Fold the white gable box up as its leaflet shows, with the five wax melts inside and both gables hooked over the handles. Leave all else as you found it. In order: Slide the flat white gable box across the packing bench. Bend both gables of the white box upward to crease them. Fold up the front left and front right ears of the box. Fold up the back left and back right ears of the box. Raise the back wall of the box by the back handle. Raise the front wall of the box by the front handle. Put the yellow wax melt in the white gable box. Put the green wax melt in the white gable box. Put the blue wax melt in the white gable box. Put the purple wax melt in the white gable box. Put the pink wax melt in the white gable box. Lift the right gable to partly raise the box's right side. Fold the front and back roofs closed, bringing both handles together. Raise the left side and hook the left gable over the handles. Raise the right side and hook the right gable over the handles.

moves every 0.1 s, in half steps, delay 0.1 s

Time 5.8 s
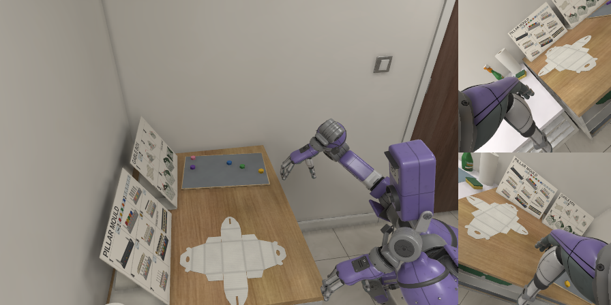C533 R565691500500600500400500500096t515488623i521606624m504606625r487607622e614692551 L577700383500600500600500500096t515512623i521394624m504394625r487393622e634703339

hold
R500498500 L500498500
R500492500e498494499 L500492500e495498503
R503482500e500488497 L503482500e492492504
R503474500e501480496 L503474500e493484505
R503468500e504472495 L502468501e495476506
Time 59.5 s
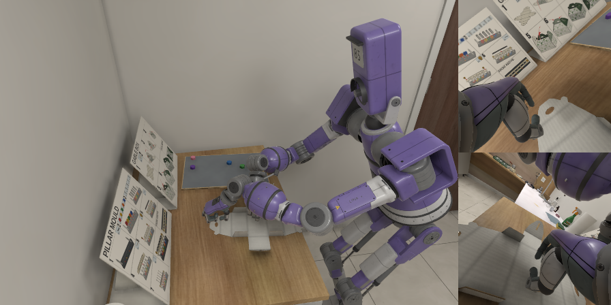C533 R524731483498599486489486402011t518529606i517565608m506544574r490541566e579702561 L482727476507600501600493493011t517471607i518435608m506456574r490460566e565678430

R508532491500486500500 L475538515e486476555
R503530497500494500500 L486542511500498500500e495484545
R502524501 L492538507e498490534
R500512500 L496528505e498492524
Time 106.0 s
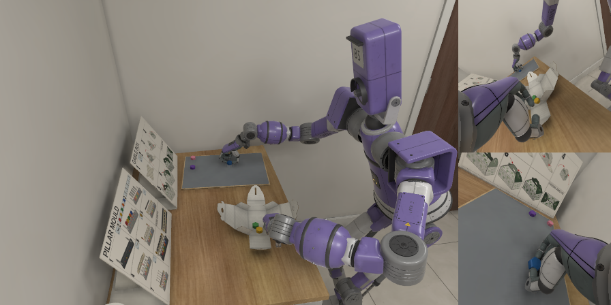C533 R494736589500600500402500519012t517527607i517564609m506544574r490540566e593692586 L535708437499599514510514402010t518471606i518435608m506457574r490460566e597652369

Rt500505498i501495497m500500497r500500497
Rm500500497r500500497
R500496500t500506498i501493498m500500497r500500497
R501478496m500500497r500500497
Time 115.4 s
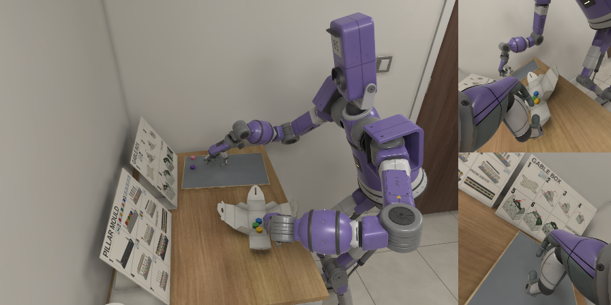C533 R479718559490599500401490497020t517523606i517572608m506543574r490540566e570697596 L535708438498599514510514402010t518471606i518435608m506457574r490460566e605649390

L506500479 B502489500
L505500481 B502490500
L504500485 B501491500
L503500487 B501493500
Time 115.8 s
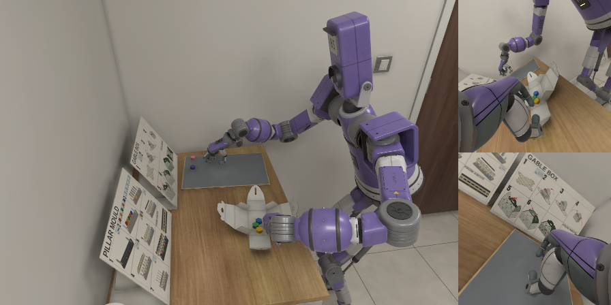C533 R477718564490599500401490497020t517523606i517572608m506543574r490540566e568697602 L535708438499599514510514402010t518471606i518435608m506457574r490460566e605649395

L503500490 B501495500
L502500491 B500496500
L502500494
B500499500
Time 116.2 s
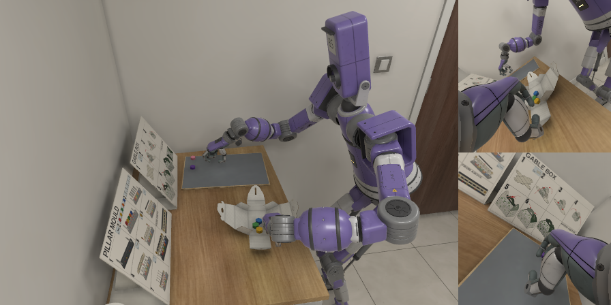C533 R477718566490599500401490497020t517523606i517572608m506543574r490540566e568697603 L535708438499599514510514402010t518471606i518435608m506457574r490460566e605649396

hold
hold
hold
L500500500
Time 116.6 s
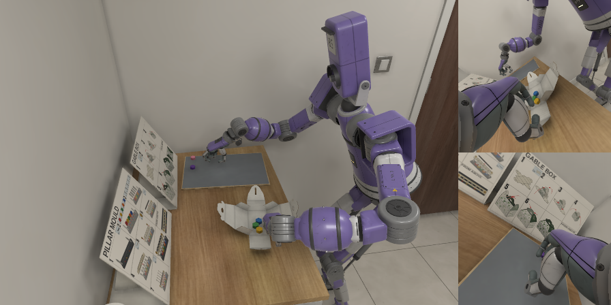C533 R477718566490599500401490497020t517523606i517572608m506543574r490540566e568697603 L535708438499599514510514402010t518471606i518435608m506457574r490460566e606649397

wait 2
R500498500 L500498500
Re497504500 Le501504498
Re493512502 L500498500e503512497
Re490520502 Le503520497
Re487522503 Le504522495
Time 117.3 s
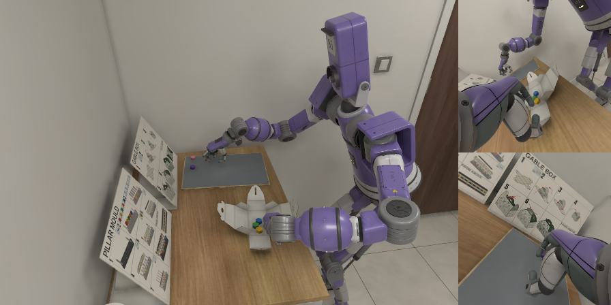C533 R477718566490599500401490497020t517523606i517572608m506543574r490540566e567698604 L535708438499599514511514402010t518471606i518435608m506457574r490460566e606650396

R500498500e487520503 L500500500e503520497
R500500500e492516501 Le501514498
hold
hold
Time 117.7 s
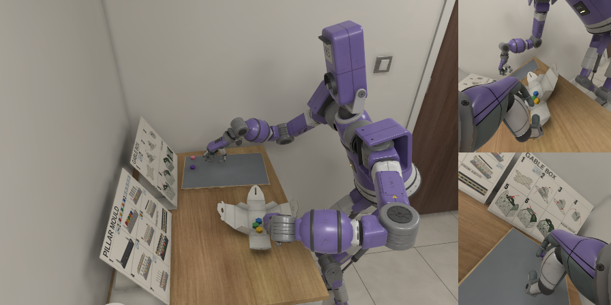C533 R477718566490599500401490497020t517523606i517572608m506543574r490540566e565702604 L535708438498599514510514402010t518471606i518435608m506457574r490460566e606654396

hold
hold
hold
R463504517500498497500
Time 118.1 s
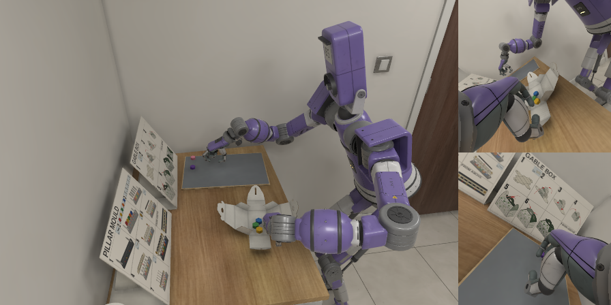C533 R477718566490599500401490497020t517523606i517572608m506543574r490540566e565702604 L535708438498599514510514402010t518471606i518435608m506457574r490460566e606654396

R428508534501498493500
R413508540500498490500
R415508542499498492500
R423512538501498493500
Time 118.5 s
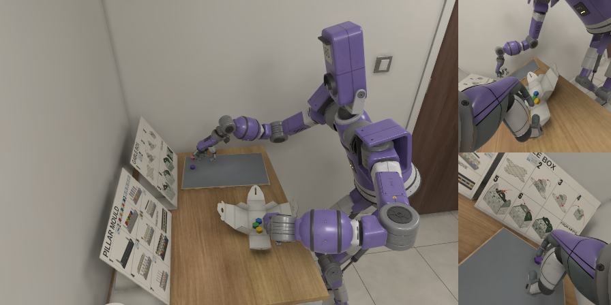C533 R463720573496600500400495496020t517523606i517572608m506543574r490540566e557697601 L535708438499599514510514402010t518471606i518435608m506457574r490460566e606654396

R432518533501498496500
R449522525500498497500
R462524518501500498500
R478524511501500498500
